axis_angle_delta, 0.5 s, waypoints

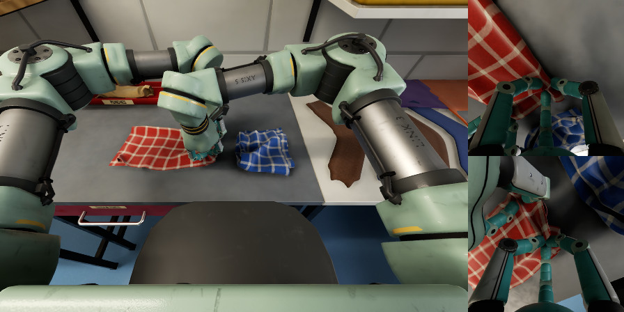R 434 82 805, 27 -2 -96, -91 -32 -25, 2, tips 0 -10 143, 7 4 143, -8 4 142. L 523 72 792, -1 0 -100, 98 -17 -1, 16, tips 0 16 144, 13 -7 142, -14 -8 143. Base. Head 0 52. Camera 100 1 1208, 62 0 -79, 0 -100 0

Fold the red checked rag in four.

right position: 0.0 0.0 0.0; gripper: 1.7; thumb: 0.0 1.9 -1.1; index: -2.5 -1.5 -2.1; middle: 2.5 -1.4 -2.0
left position: 0.1 0.0 -0.6; rotation: 0.60 -0.77 0.21 0.1; gripper: 1.6; thumb: 0.0 0.0 0.1; index: 0.1 -0.1 0.2; middle: -0.1 0.0 0.2
base: 0.0 0.0 0.0
